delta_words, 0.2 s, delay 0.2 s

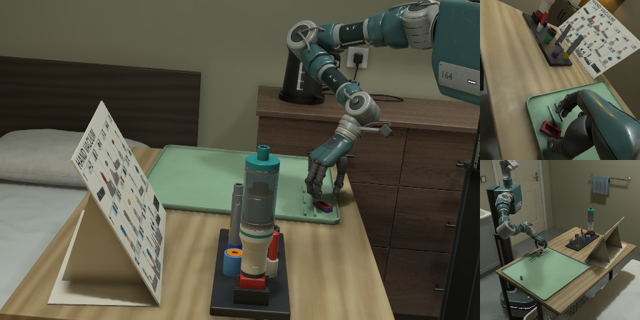R 254 562 1544, 0 100 -1, -82 0 -57, 46, tips 15 17 125, 24 77 125, 6 78 125, -10 41 66, -21 39 59. Base. Camera 615, 2 31 95, 100 -7 0

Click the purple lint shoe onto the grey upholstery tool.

R left 4 down 11 away 5 tipaway 0 close 9t500505500i500495500m500495500r500500500l499500500 B500500500
